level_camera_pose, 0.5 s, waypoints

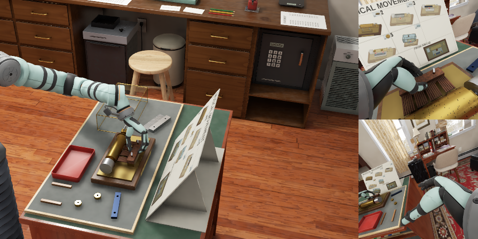R -531 881 825, 50 41 76, 81 11 -58, 81, tips 13 -10 103, 18 89 104, 3 90 105. L -119 1016 1228, -11 87 -49, -98 0 22, 19, tips 14 -24 104, 17 -55 105, 4 -56 105. Base. Camera 1894, 2 58 81, 100 -4 0
R367720456550541576581511442081t500500500i500500500m500500500 L470754557489587451402500522019t500500500i500500500m500500500 B500500500

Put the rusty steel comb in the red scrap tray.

R367720456549541577581511442081 L470746557489587451403500522004t501481493i500512496m500507497
